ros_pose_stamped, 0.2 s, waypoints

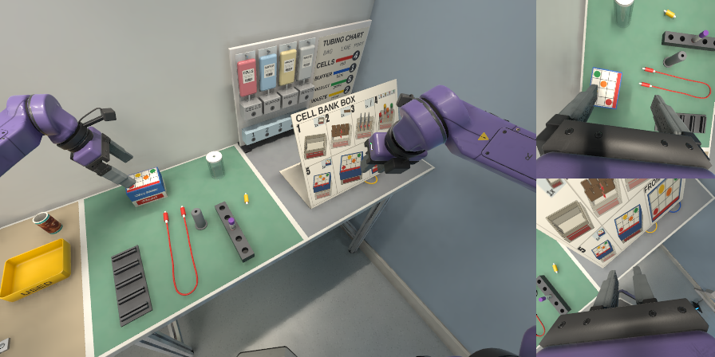R 485 -298 233, 42 -5 -91, -13 -99 0, 28. L 607 321 168, 13 -38 -92, -95 -32 0, 94. Base. Camera 128 -9 623, 66 -8 -75, -11 -99 0
right_pose: {position: {x: 0.4849, y: -0.2985, z: 0.2327}, orientation: {x: 0.974, y: -0.061, z: 0.216, w: 0.014}}
right_gripper: {position: 0.0281}
left_pose: {position: {x: 0.6071, y: 0.3208, z: 0.1678}, orientation: {x: 0.796, y: -0.571, z: 0.164, w: 0.118}}
left_gripper: {position: 0.0940}
base: {forward: 0.0000, left: 0.0000, turn_left: 0.000}

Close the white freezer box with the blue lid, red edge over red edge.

finished: true
